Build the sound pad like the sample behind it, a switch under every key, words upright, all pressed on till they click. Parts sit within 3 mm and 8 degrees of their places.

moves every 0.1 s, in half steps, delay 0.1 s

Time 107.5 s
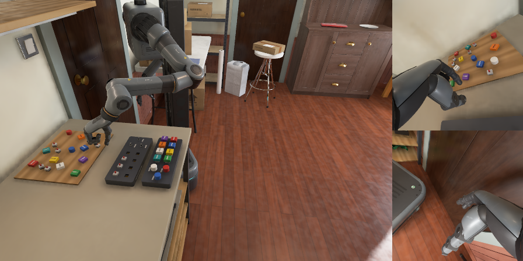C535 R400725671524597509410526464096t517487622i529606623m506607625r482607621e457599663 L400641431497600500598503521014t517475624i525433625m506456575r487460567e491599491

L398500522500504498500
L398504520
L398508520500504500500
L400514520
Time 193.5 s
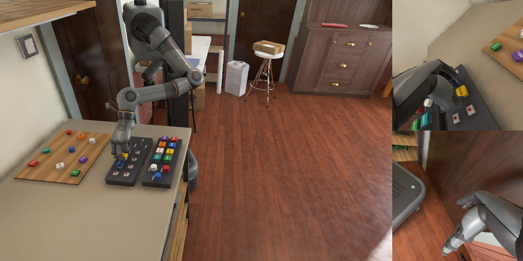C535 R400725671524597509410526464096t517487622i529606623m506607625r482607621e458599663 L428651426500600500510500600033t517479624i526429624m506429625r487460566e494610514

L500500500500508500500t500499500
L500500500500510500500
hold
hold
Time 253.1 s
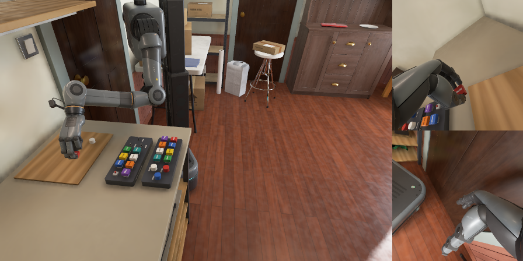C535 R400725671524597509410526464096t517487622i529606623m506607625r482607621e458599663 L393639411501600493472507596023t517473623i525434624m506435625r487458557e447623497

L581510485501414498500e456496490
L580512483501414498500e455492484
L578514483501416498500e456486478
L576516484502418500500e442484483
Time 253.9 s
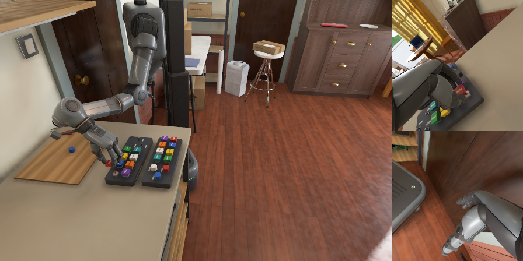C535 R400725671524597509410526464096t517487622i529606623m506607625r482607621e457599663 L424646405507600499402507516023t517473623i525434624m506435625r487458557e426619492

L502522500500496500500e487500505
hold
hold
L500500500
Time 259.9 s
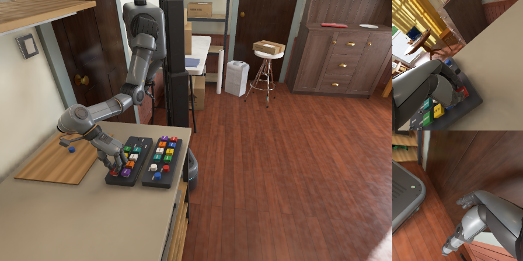C535 R400725671524597509410526464096t517487622i529606623m506607625r482607621e458599663 L425651405500600500402500518012t517467623i525440624m506438624r486457557e425620494

Lt501499500i500500499r500500501
Li500500501m500502500r500501502
Lt500502501i500498501m500499500r500501504
Lt500507501i501493501m500495500r500502506
Lt500510501i501490500m500492500r500502507
Lt500509500i501490500m500492500r500501506
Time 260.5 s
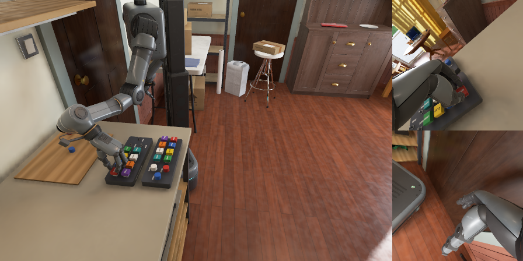C535 R400725671524597509410526464096t517487622i529606623m506607625r482607621e458599663 L424651405500600500402500519022t517472624i525434625m506434624r487460563e425620494

hold
Li500498500
Lr500500501
hold
L500500500500496500500
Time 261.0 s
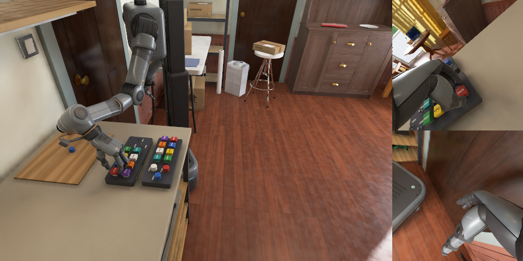C535 R400725671524597509410526464096t517487622i529606623m506607625r482607621e458599663 L424651405500600500402500519032t517477623i526429625m506429624r487460567e425620494

L500500500500494500500
hold
hold
L497486503500502500500t500501500
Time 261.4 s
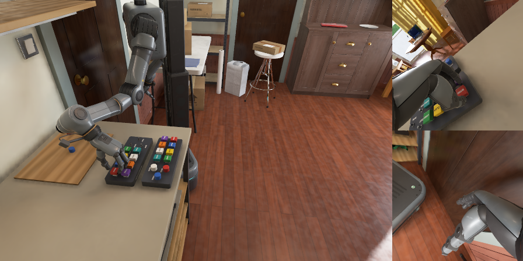C535 R400725671524597509410526464096t517487622i529606623m506607625r482607621e458599663 L424651405500600500401500516032t517477623i526429625m506429624r487460567e425620494

L489474507500508500500e491502506
L468466520500526500500e491510525
L445464538500546500500
L426470551500560498500
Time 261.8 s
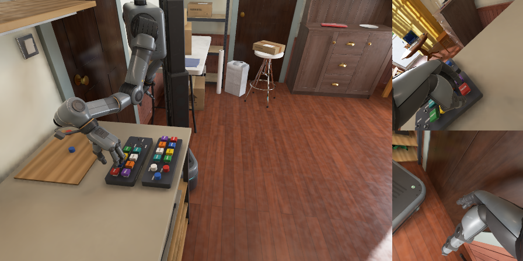C535 R400725671524597509410526464096t517487622i529606623m506607625r482607621e458599663 L418644410499600500406499534033t517478623i526429625m506429624r487460567e424622499

L416480555500568498500
L411488556500572500500
L411494556500574500500
L411500558502572500500e527516545
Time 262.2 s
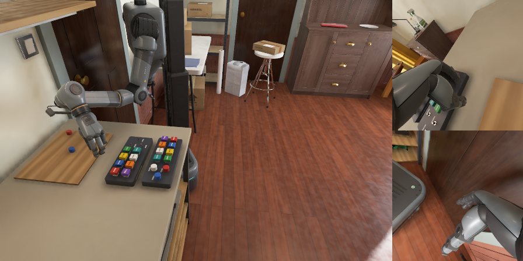C535 R400725671524597509410526464096t517487622i529606623m506607625r482607621e458599663 L399641422500600500437500578033t517478623i526429625m506429624r487460567e427627512

L411504558500572500500e541514527
L411508556500572500500e560510502
L413514556500572500500e574502476
L418522552502568501500e565496472
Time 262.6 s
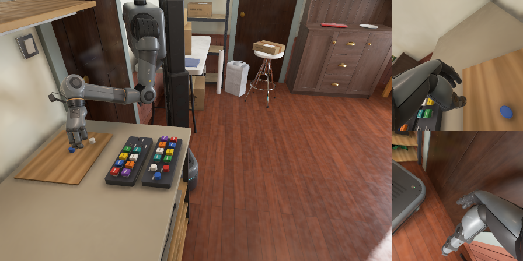C535 R400725671524597509410526464096t517487622i529606623m506607625r482607621e458599663 L380643434501600499486501599033t517478623i526429625m506429624r487460567e439629513

L425530549502562501500e540498486
L441534539502548501500e522500499
L457534527500534502500
L476530512500520502500
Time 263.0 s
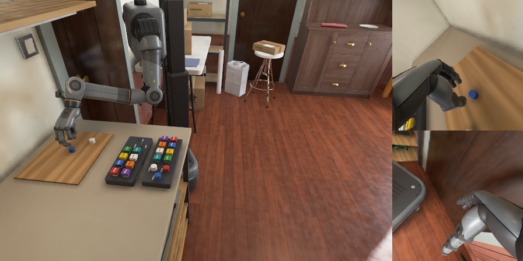C535 R400725671524597509410526464096t517487622i529606623m506607625r482607621e458599663 L366649443501600500523500597033t517478623i526429625m506429624r487460567e445629512

L491524504
L498514500500502500500
hold
hold
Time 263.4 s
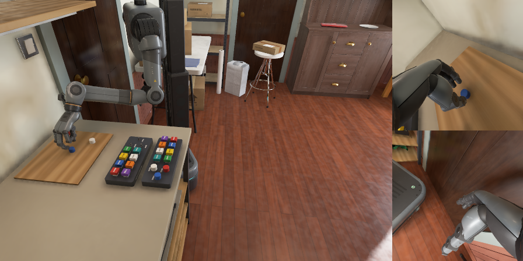C535 R400725671524597509410526464096t517487622i529606623m506607625r482607621e458599663 L365653444501600500527500596033t517478623i526429625m506429624r487460567e446629512

hold
L501510498
L501522498
L500528498
L498528499
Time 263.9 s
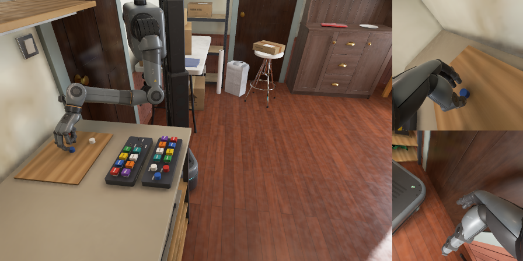C535 R400725671524597509410526464096t517487622i529606623m506607625r482607621e458599663 L365656444500600500527500596033t517478623i526429625m506429624r487460567e447629513

L500522500
L500514500
L500508500
hold
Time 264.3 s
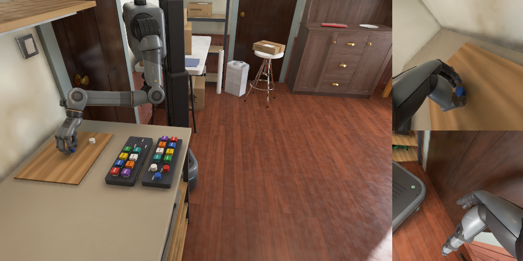C535 R400725671524597509410526464096t517487622i529606623m506607625r482607621e458599663 L365660443501600500527500596033t517478623i526429625m506429624r487460567e447629513

hold
hold
Lt500495500i500505500m500505500
Lt500489500i499511500m500511500
Lt500489500i499511500m500511500
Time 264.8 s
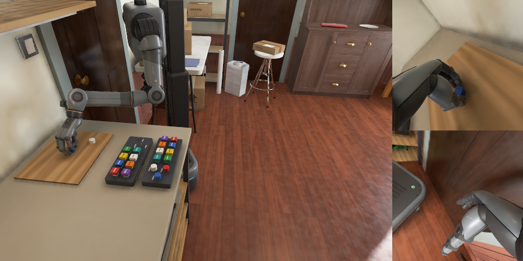C535 R400725671524597509410526464096t517487622i529606623m506607625r482607621e458599663 L365660443500600500527500596025t517474623i525433625m506433625r487460567e447629513

Lt500497499i500502499m500501499r500500499
Lt501493498i500502499m500501499r500500497
Lt501488496i500504498m500503497
L500492500m500505498r500500497
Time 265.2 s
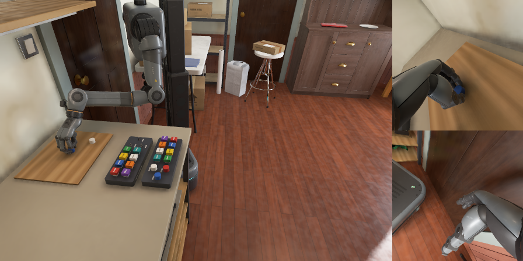C535 R400725671524597509410526464096t517487622i529606623m506607625r482607621e458599663 L365660443500600500527500596017t517470623i525436624m506436624r487460564e447629513

L500476500i500506498m500506498r500500497
L507454494500510500500r500500497
L518432481500528500500r500500497
L540428470502550500500r500500497
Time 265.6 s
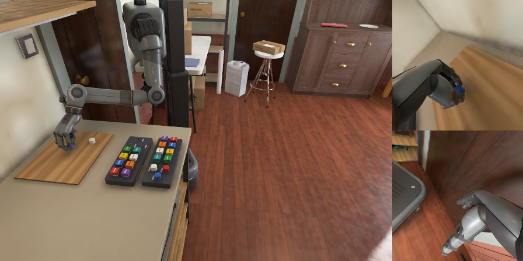C535 R400725671524597509410526464096t517487622i529606623m506607625r482607621e458599663 L367651442500600500536500593016t517469623i525437624m506437624r487460561e449628510

L566440466502572500500
L590458470500582500500r500499497
L603472484500582500500
L609482499500576500500
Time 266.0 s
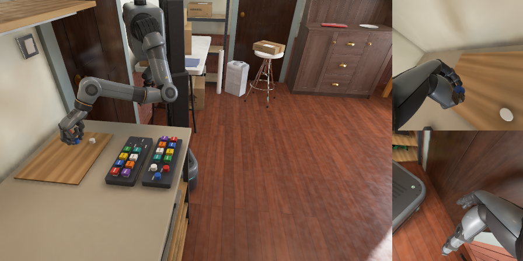C535 R400725671524597509410526464096t517487622i529606623m506607625r482607621e457599663 L384641436501600500580499559016t517469623i525437624m506437624r487459558e470621502

L610490513500568500500
L608496524500564500500r500499499
L606502532500560500500
L604506541502556500500
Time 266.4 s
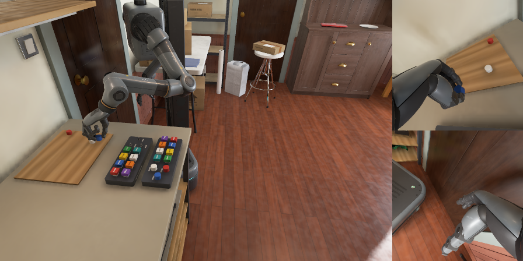C535 R400725671524597509410526464096t517487622i529606623m506607625r482607621e457599663 L408640440500600499599500514016t517469623i525437624m506437624r487458557e489611506

L602512548502552500500
L595516555501548498500
L588520559501546498500
L573526555503538497500
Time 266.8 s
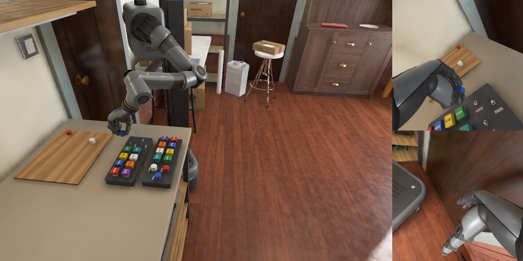C535 R400725671524597509410526464096t517487622i529606623m506607625r482607621e458599663 L428642452500600498597500477016t517469623i525437624m506437624r486458556e500604516

L556532546504528499500
L536534530502518500500
L516530515
L505520503501502498500
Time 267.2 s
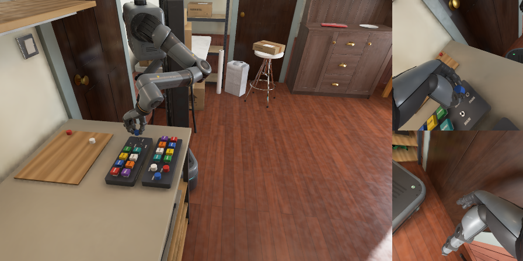C535 R400725671524597509410526464096t517487622i529606623m506607625r482607621e458599663 L436649459500600499593500463016t517469623i525437624m506437624r487458556e503602522

L500510500
hold
L500500500500500500500
hold
L500504500
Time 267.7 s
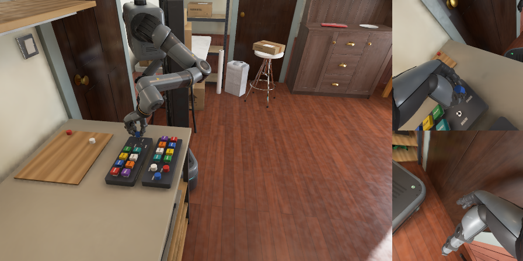C535 R400725671524597509410526464096t517487622i529606623m506607625r482607621e458599663 L436650459500600500593500463016t517469623i525437624m506437624r487458556e503602521

L500512500
L501516498
L501518498
L500516500
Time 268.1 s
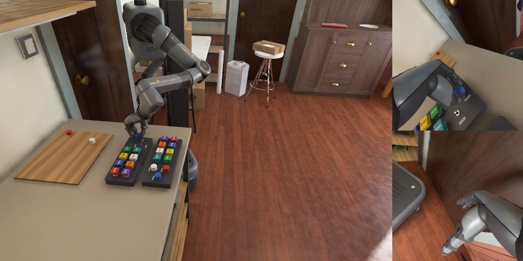C535 R400725671524597509410526464096t517487622i529606623m506607625r482607621e458599663 L436653459500600500593500463016t517469623i525437624m506437624r487458556e503602521

L500512500
L500506500
hold
hold
L500502500t503477492i499512496m500511495r500500501
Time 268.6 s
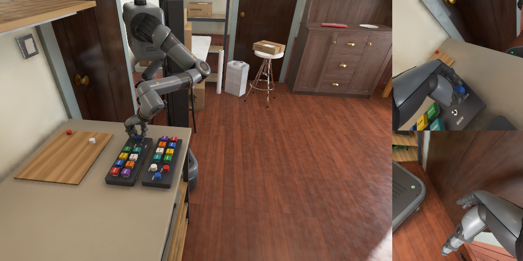C535 R400725671524597509410526464096t517487622i529606623m506607625r482607621e458599663 L436655459500600500593500463016t517469623i525437624m506437624r487458556e502603522

L500504500t506461481i498520492m500519490
L502508500t508453472i498525489m500524487
L502514500
L504522499i498525489m500524487r500499499
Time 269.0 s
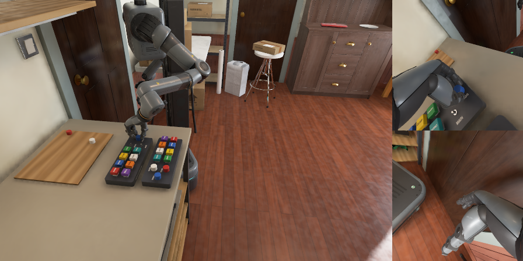C535 R400725671524597509410526464096t517487622i529606623m506607625r482607621e457599663 L436655459500600500593500463013t517467622i525438624m506437623r487458557e502603522

L506528499i498525489
L506528499t507455472m500524488
L505522497
L503514497
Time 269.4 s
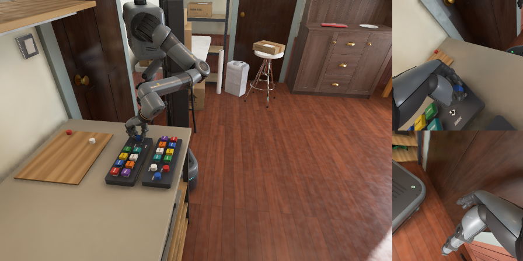C535 R400725672524597509410526464096t517487622i529606623m506607625r482607621e457599663 L436656459499600499593500463012t517466622i525439623m506437623r486457556e502603522

L501504498
L501502498
hold
hold
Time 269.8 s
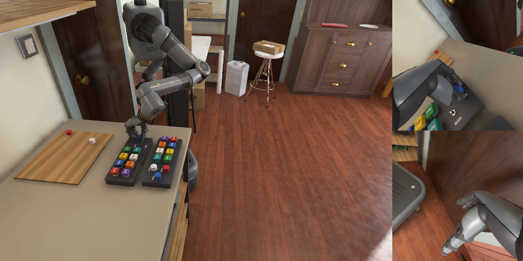C535 R400725671524597509410526464096t517487622i529606623m506607625r482607621e458599663 L436656459500600500593500463012t517467622i525439623m506437623r486457556e502603522

L500502498t505464482i499518493m500518492e494506499
L497498497t502487496i499506498m500507498
L498484499t500501500i500499500m500499500
L495470495i500499500
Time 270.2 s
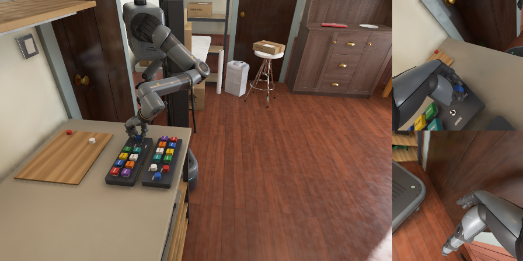C535 R400725671524597509410526464096t517487622i529606623m506607625r482607621e458599663 L436656459500600500593500463014t517468623i525438624m506437624r486457556e502604522

L474450488t500501499i500498500m500498499
L449440477500498500500t500501499m500498499
L425452471500496500500t500508500i501493500m500493500r500501503
L406468469500494500500t500509501i501492501m500493501r500501505
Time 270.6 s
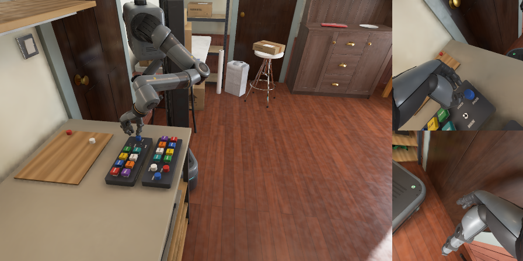C535 R400725671524597509410526464096t517487622i529606623m506607625r482607621e457599663 L429645456500600500593500464018t517470622i525436624m506434623r486457556e499604513

L396480477500494500500i501494501m500496501r500501505
L392488489500494500500r500501505
L392496503499494502500r500501505
L394504513499494502500r500501504
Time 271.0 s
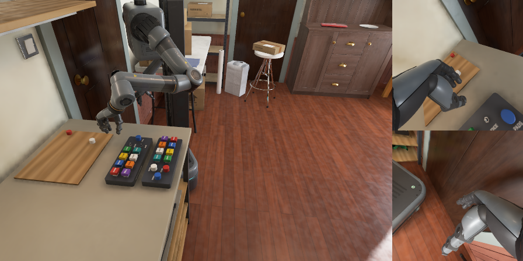C535 R400725671524597509410526464096t517487622i529606623m506607625r482607621e458599663 L406641451501600500595499468033t517478623i526429625m506429624r487458563e489608499

L401516524500494502500m500499500r500501503
L413526531500494500500
L438536531
L461542526499498502500
